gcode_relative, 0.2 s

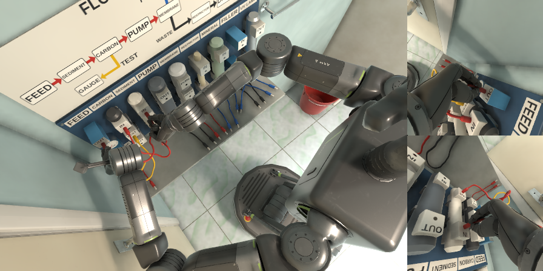R 558 171 306, 97 10 -21, -24 37 -90, 0, tips 14 43 124, 24 52 126, 6 54 126, -10 41 64, -21 40 58. L 608 346 307, 89 -25 -39, 17 -62 77, 0, tips 13 -43 122, 25 -53 126, 6 -53 127, -10 -40 63, -22 -39 57. Base. Camera 152 279 972, 31 -23 -92, -79 -61 -11

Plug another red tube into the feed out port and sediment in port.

T1 G91 G1 X-4.9 Y1.7 Z0.3
T1 M100 (ring) 0.1 0.2 -1.3
T2 G91 G1 X10.2 Y-1.5 Z-4.9
